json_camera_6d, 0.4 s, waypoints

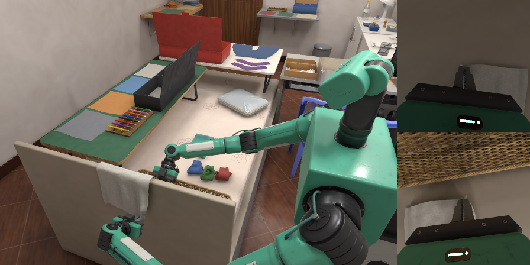R -188 281 1291, -31 89 -34, 93 21 -30, 4. L -244 358 1167, 30 -1 95, -93 -21 29, 4. Base. Camera 1150, 0 -82 -57
{"right": {"position": [-0.188, 0.281, 1.291], "rotation": [0.194, 0.408, 0.892, 0.931, 0.211, -0.298], "gripper": 0.004}, "left": {"position": [-0.244, 0.358, 1.167], "rotation": [-0.195, 0.978, 0.071, -0.935, -0.207, 0.288], "gripper": 0.004}, "base": [0.000, 0.000, 0.000]}

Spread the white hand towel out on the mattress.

{"right": {"position": [-0.158, 0.220, 1.309], "rotation": [0.260, 0.196, 0.946, 0.932, 0.203, -0.299], "gripper": 0.005}, "left": {"position": [-0.254, 0.359, 1.095], "rotation": [-0.264, 0.952, -0.156, -0.933, -0.211, 0.291], "gripper": 0.004}, "base": [0.000, 0.000, 0.000]}
